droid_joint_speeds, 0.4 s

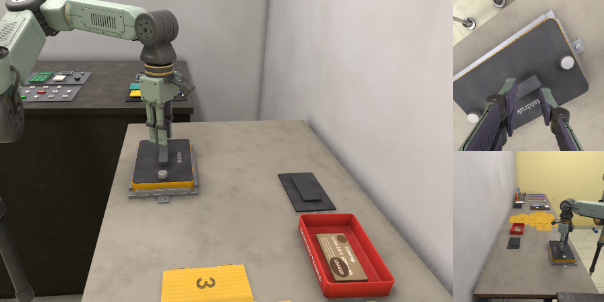R joints -95 109 76 131 67 88 -5, 536 143 93, 0 1 -100, 54 84 1, 28. Torso joints 614. Base. Camera 566 -630 459, 14 87 -47, 99 -14 3

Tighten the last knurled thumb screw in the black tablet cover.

[0.19, -0.03, -0.06, 0.09, -0.03, 0.02, -2.22, 0.76, 0.000, 0.000, 0.000, 0.000]
